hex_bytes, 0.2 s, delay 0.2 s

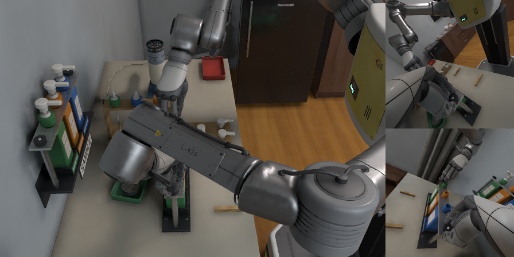R -59 683 829, -1 100 -5, -42 -5 -91, 17, tips 16 33 134, 26 64 136, 7 68 135, -11 45 61. L -61 683 577, 2 100 5, -41 6 -91, 13, tips 16 -35 133, 26 -69 136, 5 -61 133, -11 -45 61. Base. Camera 1638, -1 66 75, 100 2 0

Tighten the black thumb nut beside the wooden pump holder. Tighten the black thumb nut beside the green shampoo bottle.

80780480580B8096B6D627FA76782681484F8137FD844818800800800802805804800800800FFF7FF7E17EF7FA8117F580080C7FE800800800800800800
